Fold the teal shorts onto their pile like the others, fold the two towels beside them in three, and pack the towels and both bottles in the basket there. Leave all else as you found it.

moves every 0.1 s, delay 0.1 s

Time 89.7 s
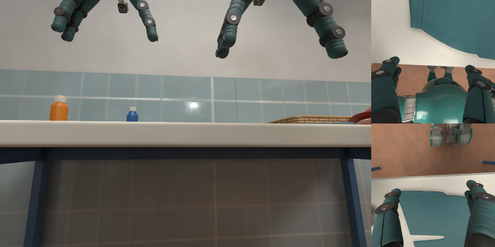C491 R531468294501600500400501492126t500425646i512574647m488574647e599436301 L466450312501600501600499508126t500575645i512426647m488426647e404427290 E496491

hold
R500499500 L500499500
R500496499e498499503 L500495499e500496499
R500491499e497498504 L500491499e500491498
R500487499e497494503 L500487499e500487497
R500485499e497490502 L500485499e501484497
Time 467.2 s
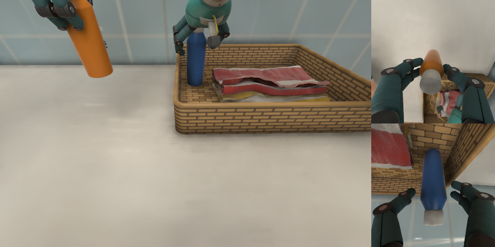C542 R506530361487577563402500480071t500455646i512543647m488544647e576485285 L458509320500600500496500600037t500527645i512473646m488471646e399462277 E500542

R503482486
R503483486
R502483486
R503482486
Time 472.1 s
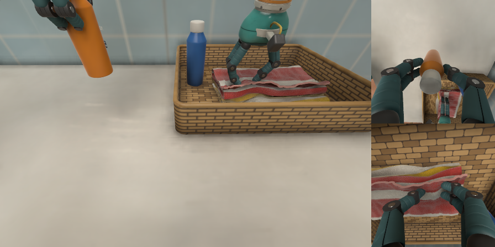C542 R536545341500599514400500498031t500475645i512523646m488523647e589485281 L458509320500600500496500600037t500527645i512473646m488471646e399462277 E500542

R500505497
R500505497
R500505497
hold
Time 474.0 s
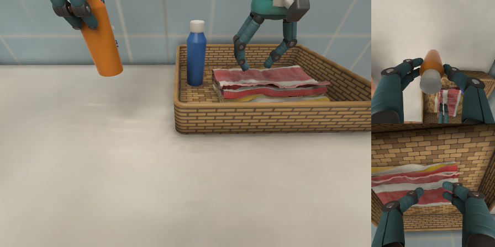C542 R539532338499599515400499499038t500472645i512527646m488527647e594479280 L463509321500600500496500600037t500527645i512473646m488471646e403462279 E500542

R516483491t500494500i500506500m500506500 L518500503
R517485490t500497500i500503500m500503500 L519500503
R517486490t500494500i500506500m500506500 L520500504
R517488489t500497500i500503500m500503500 L519500504
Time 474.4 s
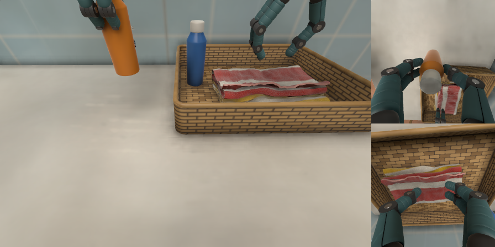C542 R545524335499599514400499499048t500467646i512532647m488532647e601476277 L471509323500600500496500600037t500527645i512473646m488471646e410462283 E500542

R516490489t500494500i500506500m500506500 L518500503
R514491489t500497500i500503500m500503500 L517500503
R513492489t500494500i500506500m500506500 L518500503
R513493488t500497500i500503500m500503500 L519500503
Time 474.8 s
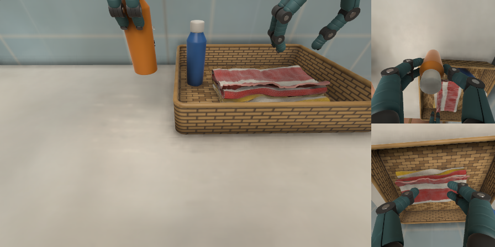C542 R552519330499599514400500499058t500462646i512537647m488537647e608473273 L479509324500600500496500600037t500527645i512473646m488471646e417462285 E500542

R514493486t500494500i500507500m500507500 L520500503
R514494485t500497500i500503500m500503500 L520500504500501500500
R514494485t500493500i500507500m500507500 L521499504
R514495484t500497500i500503500m500503500 L521500503
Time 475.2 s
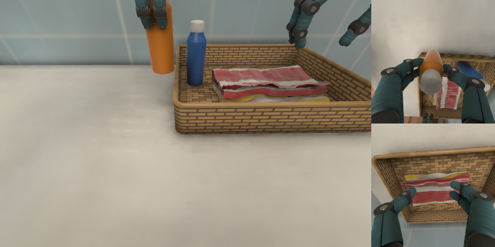C542 R559516323500599514400500499069t500456646i512542647m488543647e616471266 L488510326500600499497501600037t500527645i512473646m488471646e428462288 E500542

R514495483t500494500i500507500m500507500 L520500503
R514495483t500497500i500503500m500503500 L520500503
R513496484t500493500i500507500m500507500 L518500503
R512497484t500497500i500503500m500503500e513491484 L517501503
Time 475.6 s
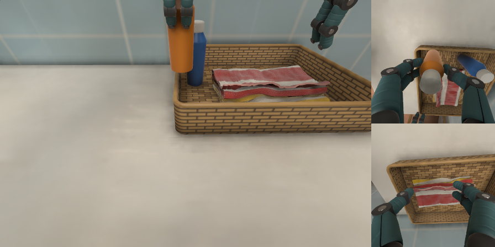C542 R565514316500599514400500499080t500451646i512548647m488548647e622468259 L497510328500600499497501600037t500527645i512473646m488471646e437461289 E500542

R510497484t500494500i500507500m500506500 L515500503499501500500
R509496485t500498500i500502500m500502500 L512500502
R508497487t500493500i500506500m500507500 L509501501
R506497488t500498500i500502500m500502500 L507501501
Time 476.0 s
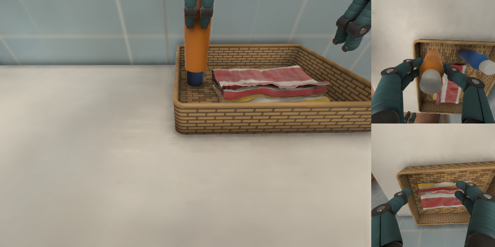C542 R570513309500599514400500499091t500446646i512554647m488553647e627465253 L503511329500600498498502600037t500527645i512473646m488471646e443461289 E500542

R505498488t500493500i500507500m500507500 L504502502
R504498489500500501500t500498500i500502500m500502500 L503504501
R503498490t500493500i500507500m500507500 L502506501
R503498491t500498500i500502500m500502500 L502508501
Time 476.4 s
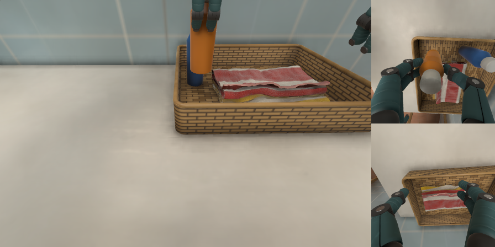C542 R572512305499599514400500499101t500440646i512558647m488559647e629463250 L505512329500600498498502600037t500527645i512473646m488471646e445461288 E500542

R503499491t500493500i500507500m500507500 L502510501
R503499491t500498499i500503499m500502499 L501511500
R502499492t500493499i500507499m500507499 L501512500
R502499493t500498500i500502500m500503500 L501512500
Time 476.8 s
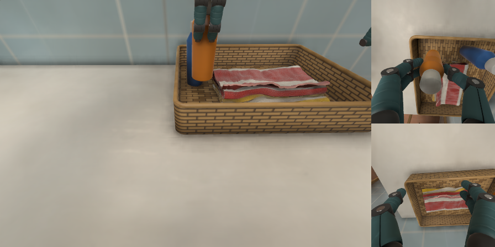C542 R573511301499599514400499499112t500435646i512564647m488564647e631462246 L506516330500600498498502600037t500527645i512473646m488471646e445463288 E500542

R501499494t500495500i500505500m500506500 L501510500
R500500496t500497500 L500507500
R500500498i500503500 L500503500
L500501500
